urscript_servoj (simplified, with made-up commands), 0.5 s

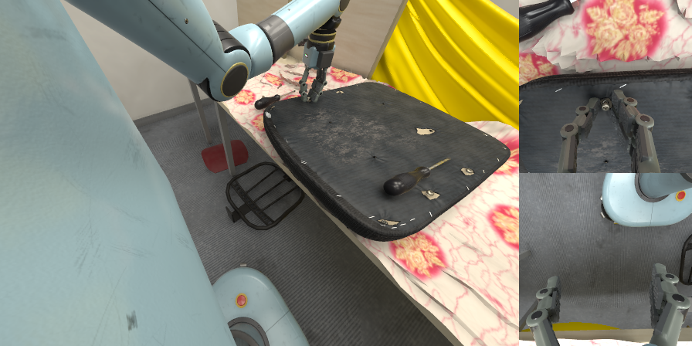R joints -24 0 133 0 -106 0, 217 -242 743, 0 0 -100, 0 100 0, 104. L joints 37 22 70 19 -105 -115, 546 424 819, 1 0 -100, 96 -29 1, 17. Torso joints 434. Camera 116 63 1104, 34 52 -78, 83 -55 0
right: servoj([-0.4269, 0.0024, 2.3144, 0.0020, -1.8416, 0.0016])
right: rq_move(0)
left: servoj([0.6407, 0.3920, 1.2213, 0.3382, -1.8328, -1.9986])
left: rq_move(213)
set_torso([0.434])

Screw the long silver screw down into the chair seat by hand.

left: servoj([0.6415, 0.3907, 1.2189, 0.3349, -1.8317, -0.8013])
